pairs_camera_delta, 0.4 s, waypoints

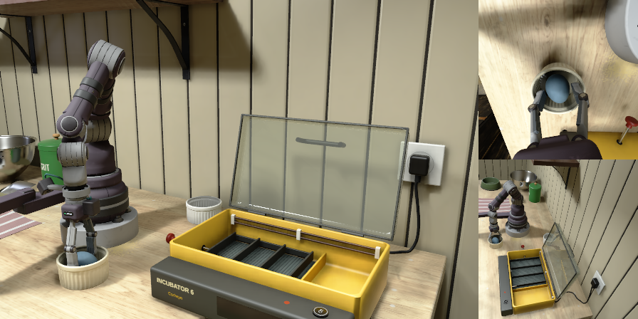R -288 174 770, 0 97 24, 24 -23 94, 47. Camera 405, 0 -97 -24

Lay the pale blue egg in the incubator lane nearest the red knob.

position x=+0 y=+1 z=+0 grip=-8
